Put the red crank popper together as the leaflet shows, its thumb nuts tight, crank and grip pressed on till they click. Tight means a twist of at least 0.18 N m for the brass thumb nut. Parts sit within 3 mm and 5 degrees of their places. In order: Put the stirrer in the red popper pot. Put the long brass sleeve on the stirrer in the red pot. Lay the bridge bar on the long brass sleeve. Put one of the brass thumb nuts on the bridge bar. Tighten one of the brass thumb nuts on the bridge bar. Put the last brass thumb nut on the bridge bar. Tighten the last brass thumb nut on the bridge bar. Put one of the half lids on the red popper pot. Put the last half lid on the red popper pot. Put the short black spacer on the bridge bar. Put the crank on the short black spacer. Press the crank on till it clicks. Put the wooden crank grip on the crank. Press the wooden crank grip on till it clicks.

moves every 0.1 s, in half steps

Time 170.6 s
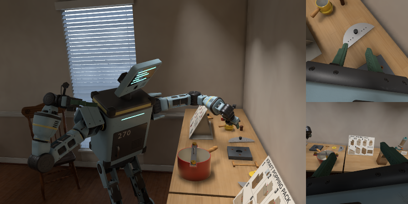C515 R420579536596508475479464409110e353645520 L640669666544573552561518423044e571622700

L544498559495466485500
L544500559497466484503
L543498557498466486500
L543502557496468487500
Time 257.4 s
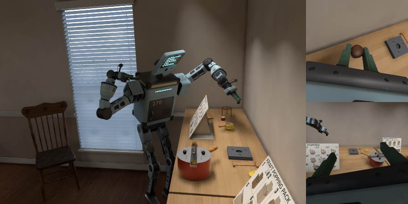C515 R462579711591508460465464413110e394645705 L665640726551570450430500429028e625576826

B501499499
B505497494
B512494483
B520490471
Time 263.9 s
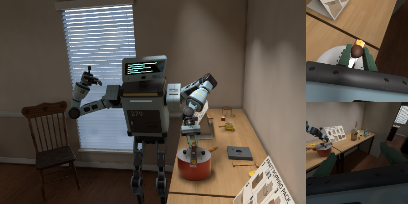C515 R387579682543508410417464457110e332645722 L548660566506570428400500492032e588584658

hold
hold
L500496500
L500486500
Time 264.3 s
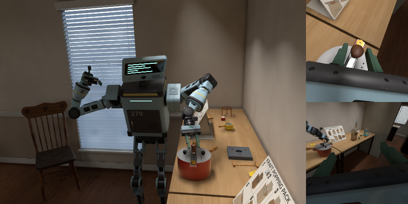C515 R387579682543508410417464457110e332645722 L548659566505570429400500492044e588584658

L500474500
L500468502
L501470504
L501482504
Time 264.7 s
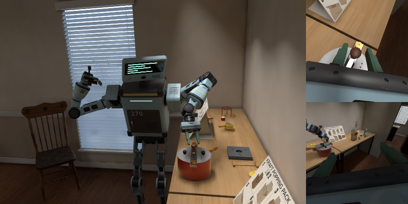C515 R387579682543508410417464457110e332645722 L548653566505570428400500492044e588581660

hold
hold
L500500498500500500462
hold
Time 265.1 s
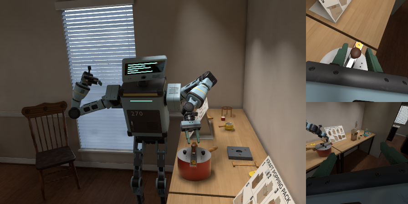C515 R387579682543508410417464457110e332645722 L548653566505570428400500492044e588581661

hold
hold
hold
hold
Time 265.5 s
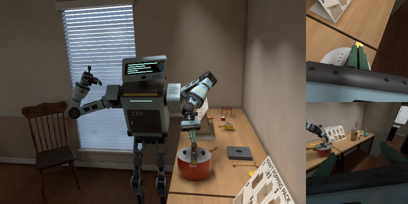C515 R387579682543508410417464457110e332645722 L548653566505570428400500492002e588581661

L500502500
L500508500
L500516500e495500495
L500522500
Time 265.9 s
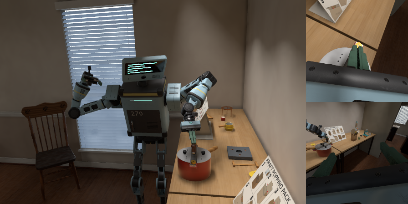C515 R387579682543508410417464458110e332645722 L548653566505569428400500493002e588580660

L500528500
L502530500
hold
hold
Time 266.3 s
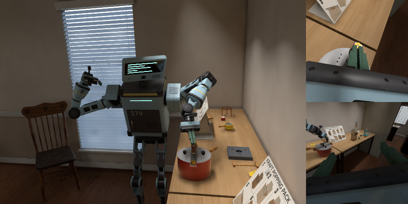C515 R387579682543508410417464458110e332645722 L547653566505568427400500493003e588581660

L506512501
L508500502506498501540
L506498500504500501540
L502498500502500500535
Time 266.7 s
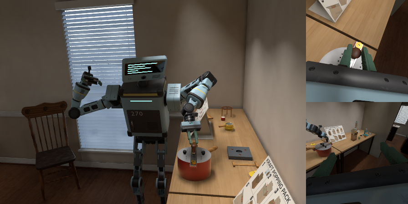C515 R387579681543508410417464457110e332645722 L548653566505569428400499492031e588580661

hold
hold
hold
L500504498
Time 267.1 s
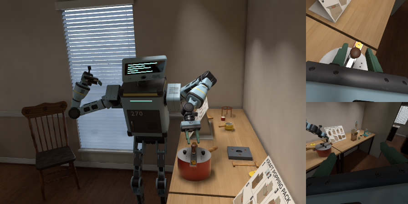C515 R387579682543508410417464457110e332645722 L548653566505570428400500492045e588580661

L500514498
L500526498
L500532498
L500530498
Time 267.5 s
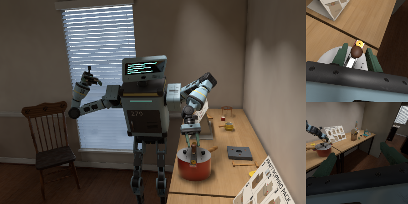C515 R387579682543508410417464457110e332645722 L548659566505570428400500492045e588582659

L500518500
L500506500
hold
L500500500500500500460
L500500500500500500460
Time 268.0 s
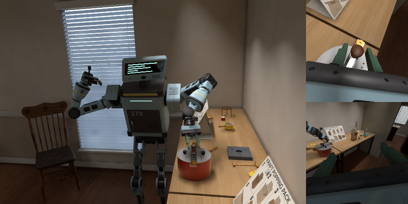C515 R387579682543508410417464458110e332645722 L548660566505570428400500492044e588584658

L500500500500500500460
L500500500500500500471
hold
L500496500
L500492500
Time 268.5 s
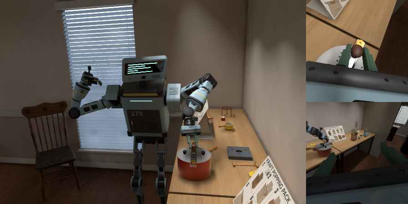C515 R387579682543508410417464457110e332645722 L548660566505570428400500492028e588584658

hold
hold
hold
L498500500
L498504500500500500526
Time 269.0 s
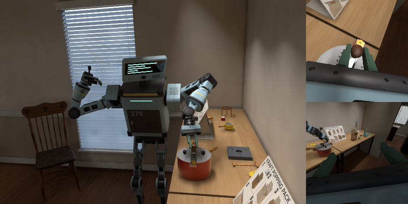C515 R387579682543508410417464458110e332645722 L548660566505570429400499492028e588583658

L500504500
hold
hold
hold
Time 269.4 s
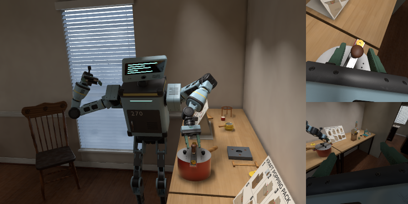C515 R387579682543508410417464457110e332645722 L548660566505570429400499492054e588584658

hold
hold
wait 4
L499472510
L497440522
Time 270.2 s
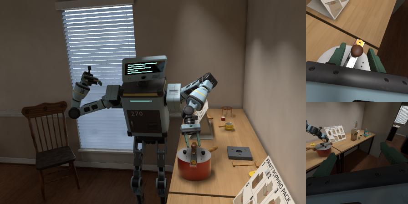C515 R387579681543508410417464457110e332645722 L548656567505570429400499492054e588583659

L496418534e509458548
L497414545e511458556
L495414552e515464562
L495422559
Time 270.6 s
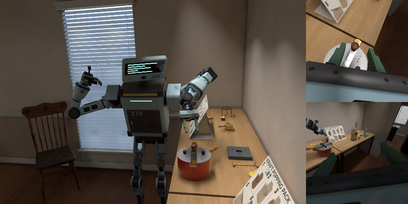C515 R387579682543508410417464457110e332645722 L547637577505570428400499492054e591574671

L495432552
L496446540
L498470522
hold
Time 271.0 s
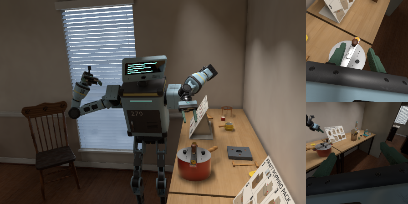C515 R387579682543508410417464457110e332645722 L546628585505570428400500492054e594571680

hold
hold
hold
hold
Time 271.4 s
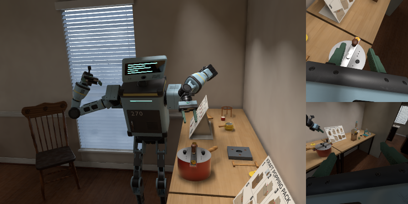C515 R387579682543508410417464457110e332645722 L547628584505570429400500492054e594571680

L500498500
hold
hold
hold
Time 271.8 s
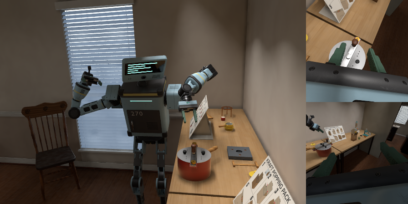C515 R387579682543508410417464457110e332645722 L547628584505570429400500492054e594571680

hold
hold
hold
hold
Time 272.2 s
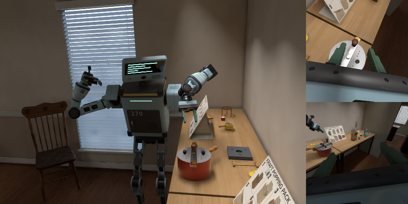C515 R387579682543508410417464457110e332645722 L547628584505570429400500492054e594571680

done
